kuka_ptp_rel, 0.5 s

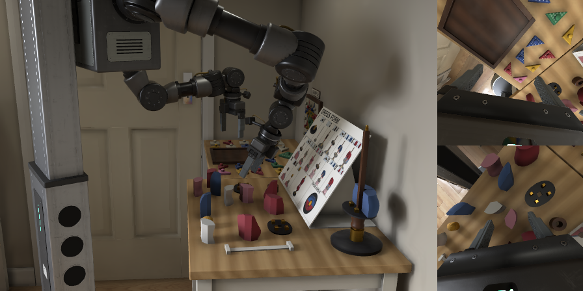R joints 66 35 -102 89 -57 6 23, 418 -192 101, -27 35 -90, 87 49 -8, 73. L joints 28 -7 -13 77 1 -106 14, 571 134 142, 0 0 -100, 0 -100 0, 110. Torso joints 885. Base. Camera -397 -1294 556, 52 81 -26, 84 -53 1

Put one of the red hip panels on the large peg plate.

R: PTP_REL {A1 0.73, A2 -21.40, A3 -5.27, A4 -21.90, A5 -2.48, A6 14.94, A7 -17.98}
